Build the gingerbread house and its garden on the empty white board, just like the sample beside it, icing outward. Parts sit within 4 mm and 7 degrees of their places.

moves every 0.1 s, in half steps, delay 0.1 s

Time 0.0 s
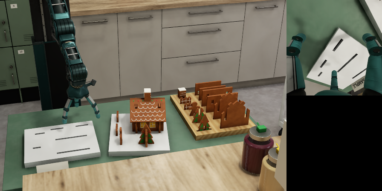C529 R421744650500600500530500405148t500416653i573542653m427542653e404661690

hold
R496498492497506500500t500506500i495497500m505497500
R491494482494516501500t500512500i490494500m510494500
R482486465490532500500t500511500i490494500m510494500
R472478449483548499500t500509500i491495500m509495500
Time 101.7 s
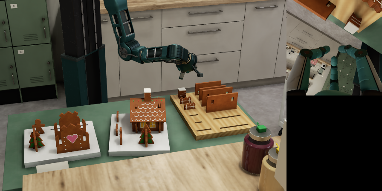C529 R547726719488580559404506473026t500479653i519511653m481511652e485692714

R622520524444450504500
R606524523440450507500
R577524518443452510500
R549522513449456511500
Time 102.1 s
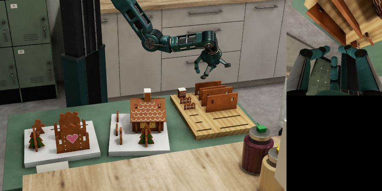C529 R569732723469594517420484442026t500479653i519511653m481511652e510678719

R524518508461466511500
R509514502475476507500
R500508500486488503500
hold
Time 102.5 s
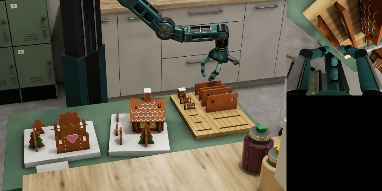C529 R573735723462591486436463433026t500479653i519511653m481511652e518672725

hold
hold
R498508498
R495518497
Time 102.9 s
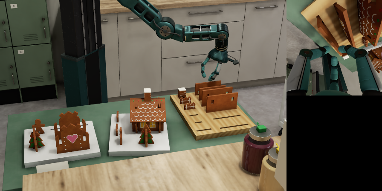C529 R573735723462591485436463433026t500479653i519511653m481511652e518672726

R489528496
R485532497t500503500i497498500m502499501
R485530497t500505500i495497500m503498501
R489524498t500505500m504498500
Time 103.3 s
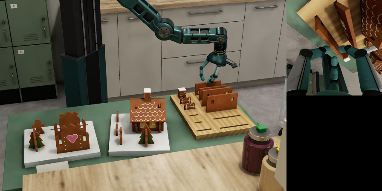C529 R571741723462591485436463433024t500480653i517510653m482510653e515674725

R496512499t500505500i495497500m505497500
Rt500505500i495497500m505497500
Rt500505500i495497500m505497500
Rt500500499i499499499m505497500
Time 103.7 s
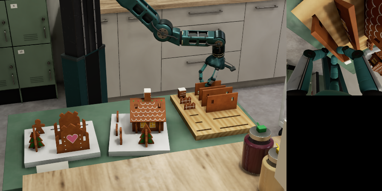C529 R570743722462591485436463433013t500486653i513507654m487508653e515675725

Rt500499499m506497499
Rm506496499
Rt500501500i496498498m503498498
Rt500506498i490494495m508495495
